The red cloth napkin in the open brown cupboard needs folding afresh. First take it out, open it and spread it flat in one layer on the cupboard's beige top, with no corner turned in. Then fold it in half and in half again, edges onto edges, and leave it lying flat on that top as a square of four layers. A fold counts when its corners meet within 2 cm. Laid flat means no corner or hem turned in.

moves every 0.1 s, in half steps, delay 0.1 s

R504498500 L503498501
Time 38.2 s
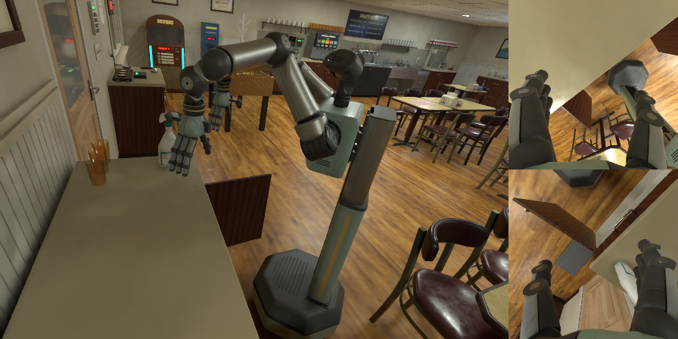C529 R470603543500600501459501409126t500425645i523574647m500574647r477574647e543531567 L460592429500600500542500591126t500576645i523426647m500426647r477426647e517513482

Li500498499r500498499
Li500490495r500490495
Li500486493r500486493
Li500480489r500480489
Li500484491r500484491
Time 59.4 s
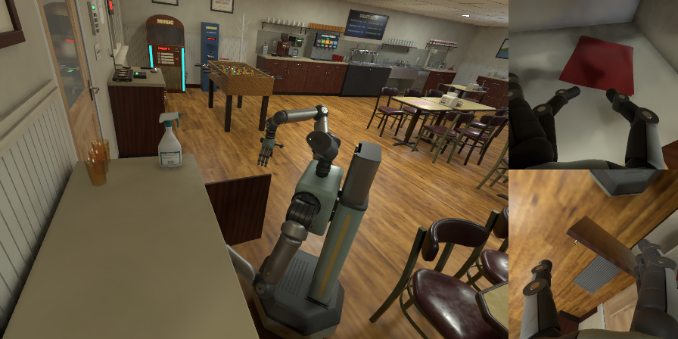C529 R537680611500600501459501409126t500425645i523574647m500574647r477574647e609604631 L415763481417556497496499600040t500529645i523397629m500472646r477397629e536742433

Le532528576
Le528524577
Le517514554
hold
R502498499
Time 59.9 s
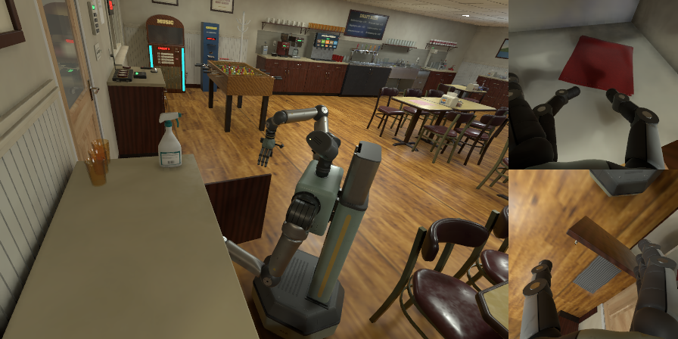C529 R537680611501600501459501409126t500425645i523574647m500574647r477574647e609604631 L416763481418556497496499600040t500529645i523397629m500472646r477397629e544749451

hold
hold
L489506481499502498500
L477516462499506494500
L467524447500512489500
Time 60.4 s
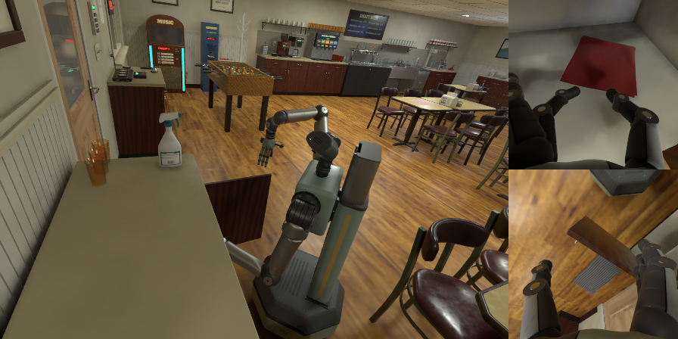C529 R537680611500600501459501409126t500425645i523574647m500574647r477574647e609604631 L414764479418557497497500600040t500529645i523397629m500472646r477397629e544749451

L464530439500514489500
L461532438499514487500
L465530446499512487500
L472518462500510489500
L479512477500506489500
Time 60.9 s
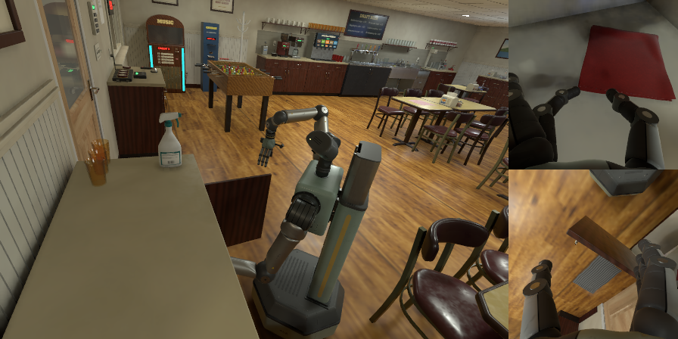C529 R537680611500600501459501409126t500425645i523574647m500574647r477574647e609604631 L404772464425566506508501600040t500529645i523397629m500472646r477397629e538747453

L482508488500504489500
L484506494499502487500
L486504498499502487500
L485504500498502490500
L486504502498502490500
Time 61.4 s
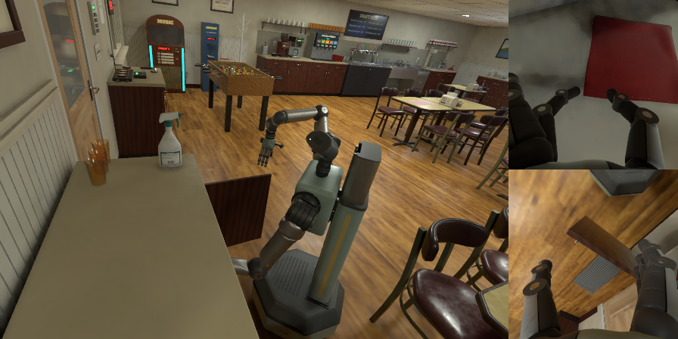C529 R537680611500600501459501409126t500425645i523574647m500574647r477574647e609604631 L400775462433574508512500599040t500529645i523397629m500472646r477397629e528744455

L487504501499500487500
L486504502499500487500
L486504502498502490500
L486504502498502490500
L489502500500502489500
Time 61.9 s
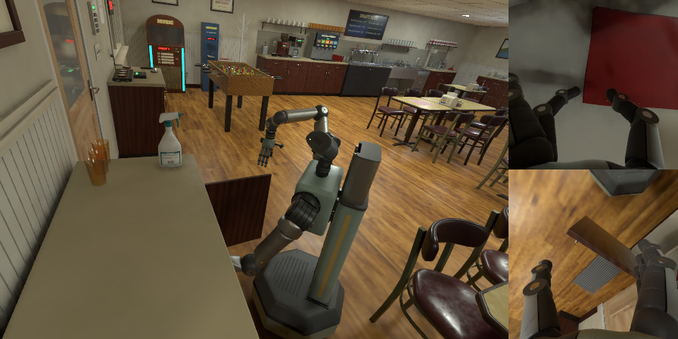C529 R537680611500600501459501409126t500425645i523574647m500574647r477574647e609604631 L396777462441580507513501599040t500529645i523397629m500472646r477397629e520739456

L494500501
L498498501499500498500
L500498500
hold
hold
hold
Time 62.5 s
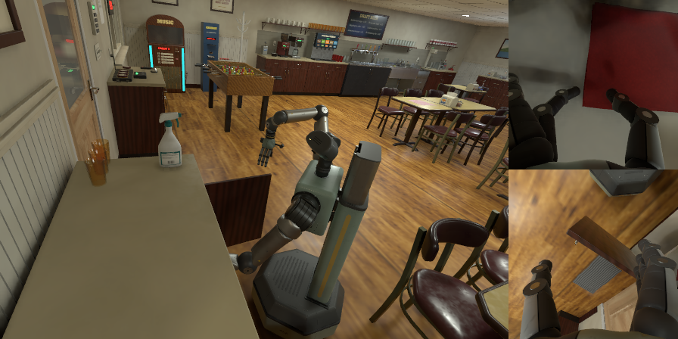C529 R537680611500600501459501409126t500425645i523574647m500574647r477574647e609604631 L394778463444583507514500599040t500529645i523397629m500472646r477397629e516737456

L502500499
hold
L502502499
hold
L502502499
hold
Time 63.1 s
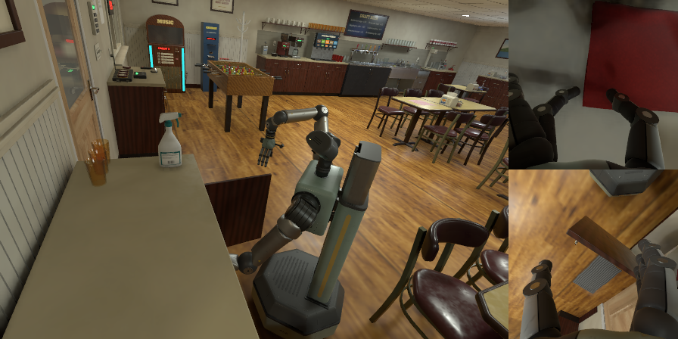C529 R537680611500600501459501409126t500425645i523574647m500574647r477574647e609604631 L394778462444583507514500599040t500529645i523397629m500472646r477397629e516737456

L500500500
L501500502
hold
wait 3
L502500499
L502502499
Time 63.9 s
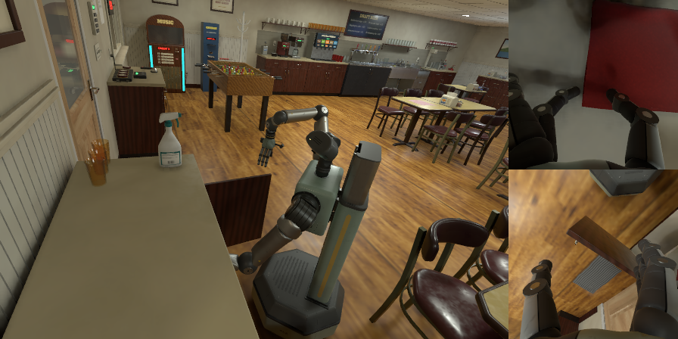C529 R537680611500600501459501409126t500425645i523574647m500574647r477574647e609604631 L394779463444583507514500599040t500529645i523397629m500472646r477397629e516737456

L500502500
L500500500
L500500500
hold
L502500499
hold
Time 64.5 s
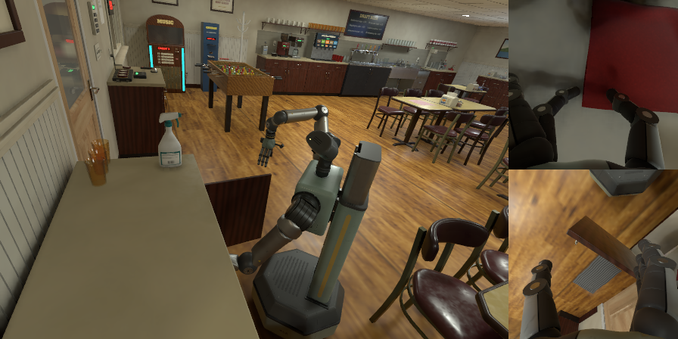C529 R537680611500600501459501409126t500425645i523574647m500574647r477574647e609604631 L394780462444583507514500599040t500529645i523397629m500472646r477397629e516737456

Lt500501500
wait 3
Lt500500501
L500502500
hold
hold
L500500500t500501500
hold
hold
Lt500496500m500503500
Lt500495500m500504500
Lm500504500
Lt500495500m500504500
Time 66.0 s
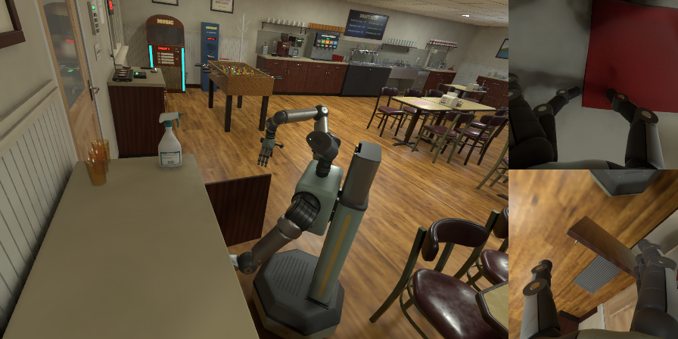C529 R537680611500600501459501409126t500425645i523574647m500574647r477574647e609604631 L394780463444583508514500599037t500528645i523397629m500474646r477397629e516737456

Lt500495500m500504500
Lt500495500m500504500
Lt500495500m500504500
L502502499t500495500m500504501
Lt500495500m500504501
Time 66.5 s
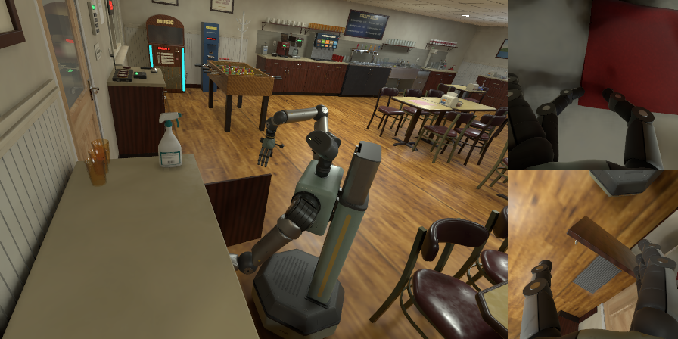C529 R537680611500600501459501409126t500425645i523574647m500574647r477574647e609604631 L394780463444582508514500599026t500523645i523397629m500479646r477397629e516737456

Lt500494500m500505500
L501500497t500494500m500506500
Lt500494500m500506500
Lt500494500m500506500
Lt500494499m500506499
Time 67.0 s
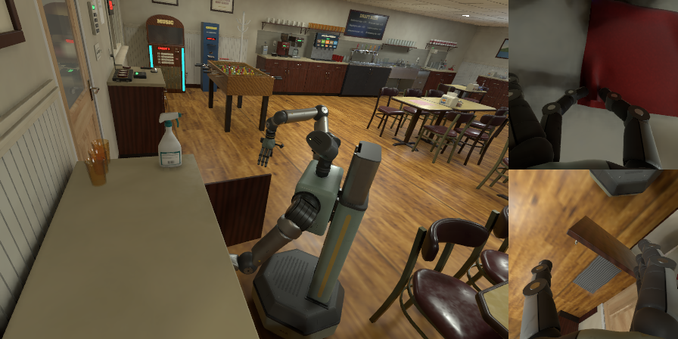C529 R537680611500600501459501409126t500425645i523574647m500574647r477574647e609604631 L394780463444582508514500599014t500518645i523397629m500486647r477397629e516737456

Lt500494499m500506499
Lt500494500m500506500
Lt500494500m500505500
L502502499m500505500
Lt500494499m500507499
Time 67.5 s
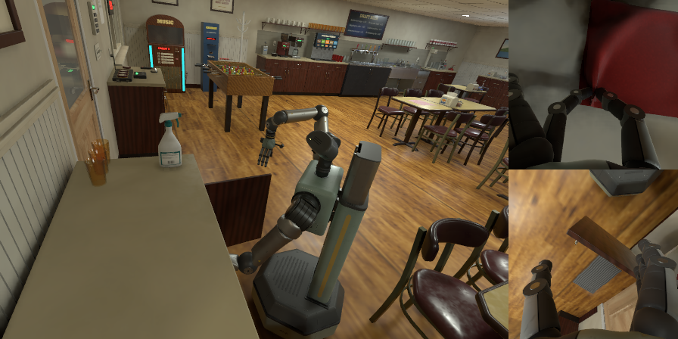C529 R537680611500600501459501409126t500425645i523574647m500574647r477574647e609604631 L394780463444582508514500599002t500512646i523397629m500493647r477397629e516737456

Lt500493499m500507499
L501502497t500493497i500501501m500510495r500501501
Lt500482491i500505504m500526485r500505504
Lt500472483i500506505m500540471r500506505
L500500500t500469480i500506505m500544466r500506505
Lt500469481i500506505r500506505
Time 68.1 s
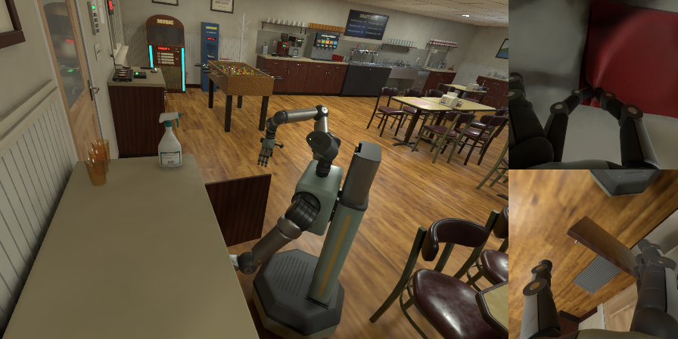C529 R537680611500600501459501409126t500425645i523574647m500574647r477574647e609604631 L394780463444582508514500599000t500510646i523402632m500493648r477402632e516737456

L501500497i500506505r500506505
Li500507505r500507505
Li500507504r500507504
Li500507504r500507504
L503496501501500502500i500507504r500507504
